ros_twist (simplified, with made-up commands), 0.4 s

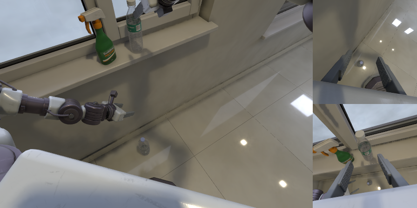R 649 183 1203, 51 57 -65, 74 -68 -1, 68. L 477 260 796, 61 -26 -75, -39 -92 0, 68. Camera 124 19 1467, 53 13 -84, 23 -97 0

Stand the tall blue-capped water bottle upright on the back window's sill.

right_twist: {linear: {x: -0.006, y: -0.009, z: -0.018}, angular: {x: 0.00, y: 0.02, z: 0.00}}
right_gripper: {position: 0.068}
left_twist: {linear: {x: -0.012, y: -0.060, z: -0.214}, angular: {x: -0.02, y: -0.02, z: -0.02}}
left_gripper: {position: 0.068}
